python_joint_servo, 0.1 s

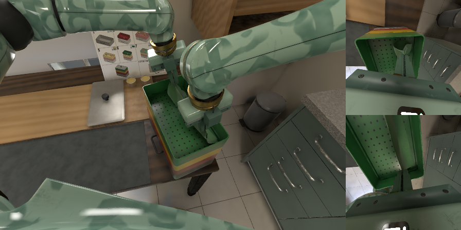R joints 116 8 -113 113 125 -86 89, 354 -20 1047, 7 -12 -99, 56 -81 14, 2. L joints 100 29 -100 90 121 -84 105, 516 96 1047, 7 -20 -98, 36 -91 21, 2. Torso joints 387. Base. Head 12 55. Camera 120 15 1413, 56 12 -82, 21 -98 0
right.servo_j([2.027, 0.144, -1.966, 1.978, 2.177, -1.497, 1.560])
right.gripper.move(0.002)
left.servo_j([1.741, 0.514, -1.747, 1.579, 2.108, -1.461, 1.838])
left.gripper.move(0.002)
torso.move(0.387)
base.move(0.000, 0.000, 0.000)
head.move(0.212, 0.959)

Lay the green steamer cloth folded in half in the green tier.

right.servo_j([2.012, 0.121, -1.971, 1.972, 2.160, -1.486, 1.576])
right.gripper.move(0.004)
left.servo_j([1.757, 0.518, -1.788, 1.603, 2.089, -1.447, 1.939])
left.gripper.move(0.003)
torso.move(0.389)
head.move(0.214, 0.958)
